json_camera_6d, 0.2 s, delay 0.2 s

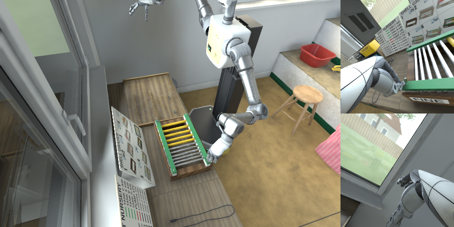R -233 -719 1510, -42 70 57, -90 -22 -39, 104, tips 9 -10 133, 25 112 135, 7 113 135, -11 113 131. L 222 253 1114, -10 74 66, 69 -43 58, 0, tips 17 -44 134, 18 -60 135, 7 -48 68, -11 -47 60. Base. Camera 1101, 0 -69 -73
{"right": {"position": [-0.233, -0.719, 1.510], "rotation": [0.152, 0.676, -0.721, -0.895, -0.215, -0.390], "gripper": 0.104, "thumb": [0.009, -0.010, 0.133], "index": [0.025, 0.112, 0.135], "middle": [0.007, 0.113, 0.135], "ring": [-0.011, 0.113, 0.131]}, "left": {"position": [0.222, 0.253, 1.114], "rotation": [-0.714, -0.519, 0.470, 0.692, -0.426, 0.582], "gripper": 0.000, "thumb": [0.017, -0.044, 0.134], "index": [0.018, -0.060, 0.135], "middle": [0.007, -0.048, 0.068], "ring": [-0.011, -0.047, 0.060]}, "base": [0.000, 0.000, 0.000]}

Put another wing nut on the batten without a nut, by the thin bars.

{"right": {"position": [-0.233, -0.719, 1.510], "rotation": [0.152, 0.674, -0.723, -0.896, -0.215, -0.389], "gripper": 0.104, "thumb": [0.009, -0.010, 0.133], "index": [0.025, 0.112, 0.135], "middle": [0.007, 0.113, 0.135], "ring": [-0.011, 0.113, 0.131]}, "left": {"position": [0.222, 0.254, 1.115], "rotation": [-0.714, -0.519, 0.470, 0.693, -0.425, 0.582], "gripper": 0.002, "thumb": [0.016, -0.036, 0.133], "index": [0.017, -0.066, 0.135], "middle": [0.007, -0.047, 0.071], "ring": [-0.011, -0.046, 0.063]}, "base": [0.000, 0.000, 0.000]}
